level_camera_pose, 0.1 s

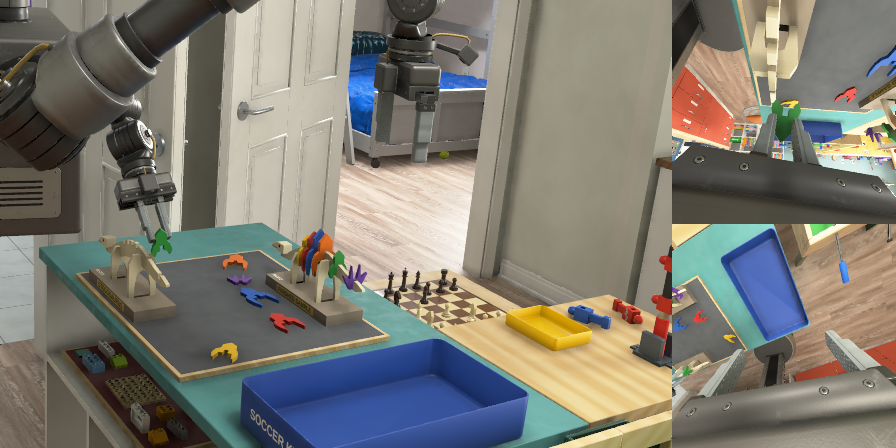R 120 313 1387, 0 100 0, 38 0 -93, 110. L -295 640 1846, 40 74 -54, 87 -12 48, 22. Camera 1577, 3 30 95, 100 -9 0
R530578597500600500538500407110 L426660711540574446587488548022

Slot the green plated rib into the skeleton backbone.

L421662713540568439584499554011
